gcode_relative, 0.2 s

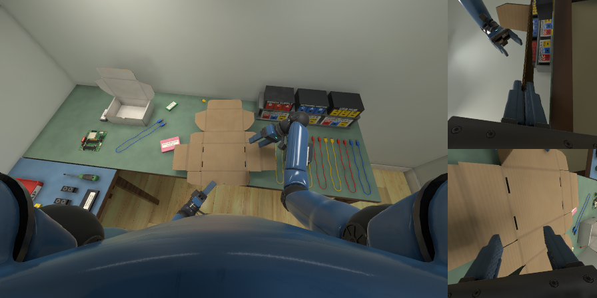R 519 -160 155, -4 67 -75, -8 74 67, 64. L 344 54 37, 69 -67 28, 37 0 -93, 6. Base. Head 0 62. Camera 96 0 880, 47 0 -88, 0 -100 0

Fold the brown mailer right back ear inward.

T1 G91 G1 X39.3 Y-13.0 Z-6.7 A4.3 B-0.1 C0.2 S80.1
T2 G91 G1 X0.0 Y0.0 Z0.0 A0.0 B0.0 C0.0 S0.4
